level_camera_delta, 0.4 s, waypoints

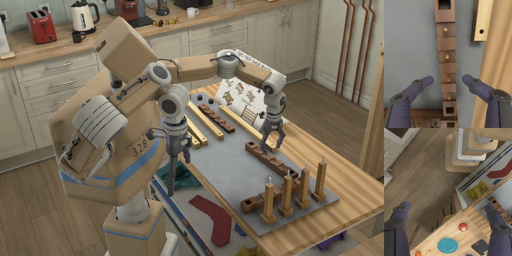R -72 753 964, 0 100 0, 30 0 95, 126, tips 0 -74 146, 0 74 147. L 285 1059 1512, 0 100 0, 85 0 53, 50, tips 0 34 146, 0 -33 147. Base. Camera 1161, -3 53 85, 100 5 0

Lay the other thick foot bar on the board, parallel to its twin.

R496498503500500500500i500500500 L497499502500500500501t500501500 B502499505
